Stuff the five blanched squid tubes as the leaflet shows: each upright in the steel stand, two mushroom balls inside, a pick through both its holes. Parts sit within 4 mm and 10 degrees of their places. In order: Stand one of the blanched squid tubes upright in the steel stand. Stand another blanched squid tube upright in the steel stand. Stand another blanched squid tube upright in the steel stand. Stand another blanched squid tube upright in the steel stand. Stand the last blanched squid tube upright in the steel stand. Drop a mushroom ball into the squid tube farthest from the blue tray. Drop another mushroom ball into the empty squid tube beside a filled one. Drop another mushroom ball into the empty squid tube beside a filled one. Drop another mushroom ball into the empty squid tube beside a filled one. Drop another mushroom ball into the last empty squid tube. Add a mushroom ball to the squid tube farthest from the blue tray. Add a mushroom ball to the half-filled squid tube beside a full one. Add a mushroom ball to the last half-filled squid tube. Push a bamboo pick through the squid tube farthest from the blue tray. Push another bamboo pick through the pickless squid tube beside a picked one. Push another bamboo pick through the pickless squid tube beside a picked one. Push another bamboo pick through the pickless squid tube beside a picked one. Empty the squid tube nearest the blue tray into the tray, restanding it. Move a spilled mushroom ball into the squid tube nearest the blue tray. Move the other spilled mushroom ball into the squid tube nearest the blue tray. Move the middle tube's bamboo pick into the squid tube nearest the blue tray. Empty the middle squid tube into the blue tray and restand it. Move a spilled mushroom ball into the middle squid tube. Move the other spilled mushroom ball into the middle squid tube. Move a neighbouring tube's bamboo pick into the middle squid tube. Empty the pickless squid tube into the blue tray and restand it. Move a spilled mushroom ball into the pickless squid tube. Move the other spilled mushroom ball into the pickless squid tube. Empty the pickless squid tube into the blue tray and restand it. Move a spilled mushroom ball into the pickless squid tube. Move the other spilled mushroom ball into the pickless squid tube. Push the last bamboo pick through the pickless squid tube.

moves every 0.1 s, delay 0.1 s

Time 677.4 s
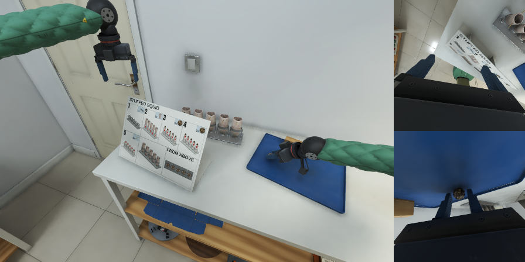C539 R589657393462575554418500443036e688566275 L426570413500600500600500500110e341532319

R499499499500500500500
hold
hold
R500499499500500500497
R500499499500500500496
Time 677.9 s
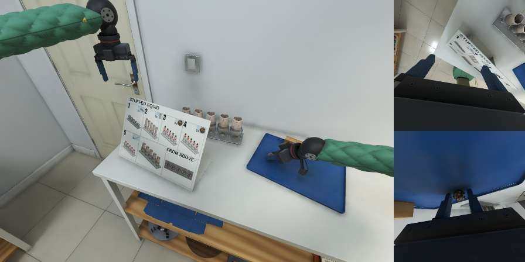C539 R589657393462575554418500442036e688567275 L426570413500600500600500500110e341532319

R499498499
hold
R499498499500500500497
hold
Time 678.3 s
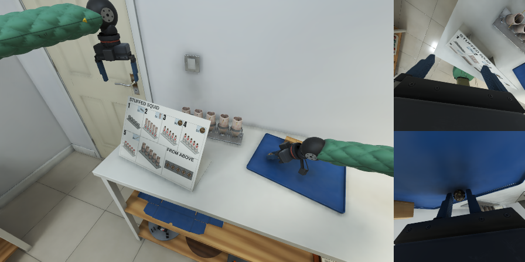C539 R590657393462576554418500442029e688567275 L426570413500600500600500500110e341532319

R499498499500500500497
hold
R499499499500500500497
hold
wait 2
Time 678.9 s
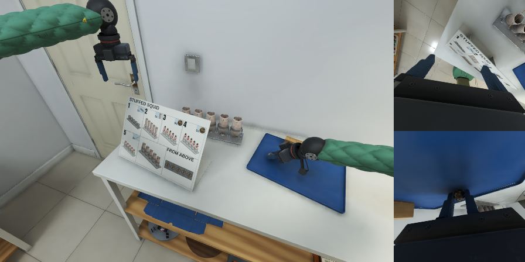C539 R590657393462575553418500442025e688567275 L426570413500600500600500500110e341532319

R499495499
R499491499499500499500
R499488499497500497500
R500489498495500496500
R500492498492500494500
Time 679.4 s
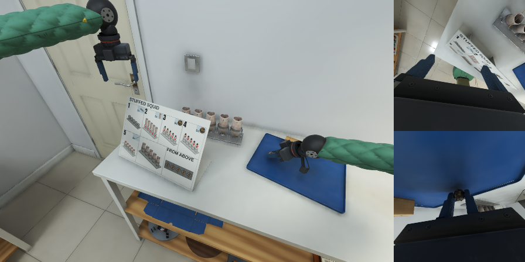C539 R590656393463576553418500442025e688566275 L426570413500600500600500500110e341532319

R501497497489500492500
R501498498487500491500
R502499498486500490500
R502498497486500489500
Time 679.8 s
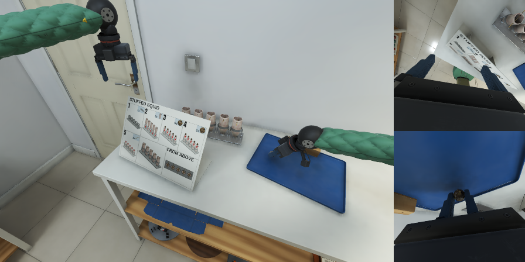C539 R591654392472587540418500443025e686564281 L426570413500600500600500500110e341532319

R502498496485500489500
R502498497486500490500e483492534
R502499497486500490500
R502498497486500490500
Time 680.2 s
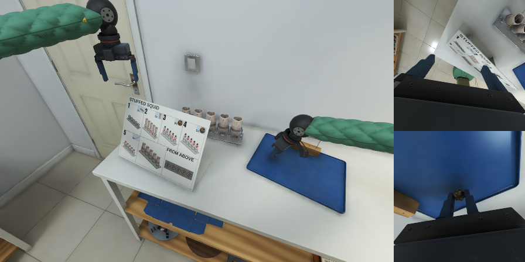C539 R592654391484596523418500442025e681561290 L426570412500600500600500500110e341532319

R502499497486500490500
R502498498486500490500
R502499497486500490500
R503498497486500489500
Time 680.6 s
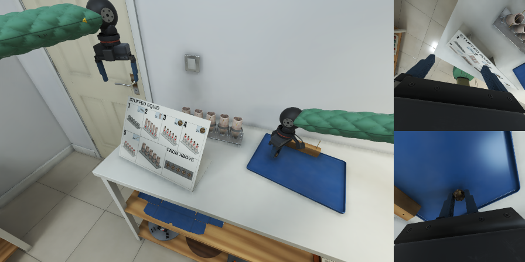C539 R593654390499600501418500442025e675558301 L426570412500600500600500500110e341532319

R503498497486500489500
R502498497486500490500
R502498497486500490500e474497533
R503498497486500490500
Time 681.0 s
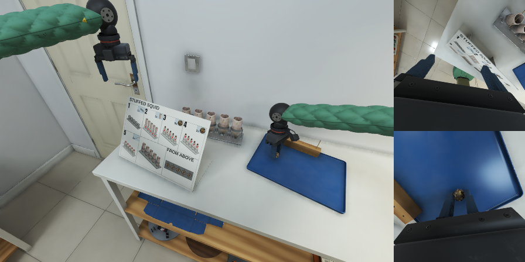C539 R594654389512598482418500442025e668557312 L426570412500600500600500500110e341532318

R502497498486500490500
R502498497486500490500
R502500497486500490500
R503503497487500491500
